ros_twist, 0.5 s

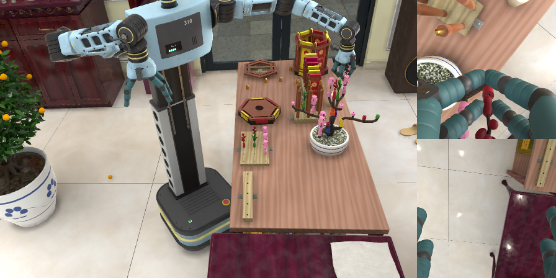R 455 -286 570, 0 0 -100, 47 88 0, 112, tips 19 -66 131, 19 66 131, -19 66 131, -19 -66 131. L 399 644 264, 0 1 -100, 2 100 1, 0, tips 18 4 129, 19 -7 128, -19 -9 131, -19 12 131. Base. Camera 1416 -566 1197, -69 34 -64, 51 86 -9

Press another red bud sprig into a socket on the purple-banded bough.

right_twist: {linear: {x: -0.001, y: -0.003, z: 0.000}, angular: {x: 0.00, y: 0.00, z: 0.00}}
right_gripper: {position: 0.112}
right_thumb: {thumb_x: 0.000, thumb_y: 0.000, thumb_z: 0.000}
right_index: {index_x: 0.000, index_y: 0.000, index_z: 0.000}
right_middle: {middle_x: 0.000, middle_y: 0.000, middle_z: 0.000}
right_ring: {ring_x: 0.000, ring_y: 0.000, ring_z: 0.000}
left_twist: {linear: {x: -0.001, y: -0.002, z: -0.023}, angular: {x: 0.00, y: 0.00, z: 0.00}}
left_gripper: {position: 0.000}
left_thumb: {thumb_x: 0.000, thumb_y: 0.017, thumb_z: 0.008}
left_index: {index_x: 0.000, index_y: -0.025, index_z: 0.014}
left_middle: {middle_x: 0.000, middle_y: -0.025, middle_z: 0.015}
left_ring: {ring_x: 0.000, ring_y: 0.025, ring_z: 0.013}
cmd_vel: {linear: {x: 0.000, y: 0.000}, angular: {z: 0.000}}
